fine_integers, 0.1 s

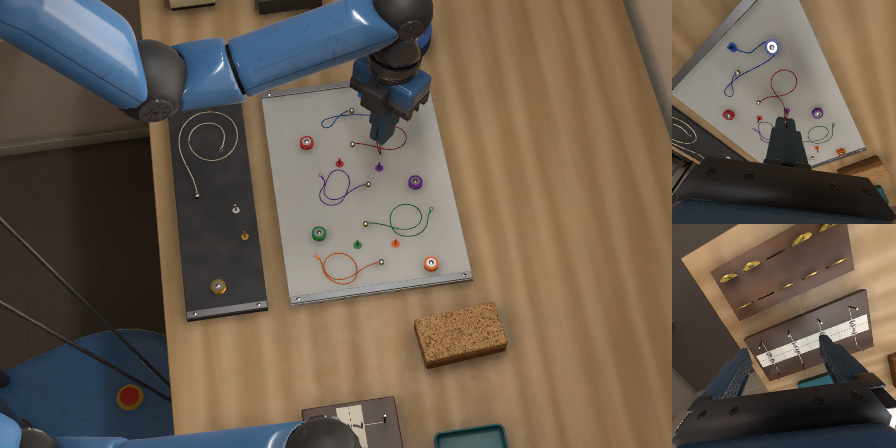R 481 -188 93, 0 0 -100, 0 100 0, 94. L 514 347 75, -9 -14 -99, 84 -54 0, 2. Base. Camera 538 -501 1372, -5 47 -88, 100 7 -2
48139,-18780,9263,-36,-31416,-6,9400,51386,34742,7471,26767,14648,-2217,152,0,0,0

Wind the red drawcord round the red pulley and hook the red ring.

48140,-18759,9272,-36,-31420,0,9400,47882,37051,6979,28378,11648,-2452,0,-1,-1,1
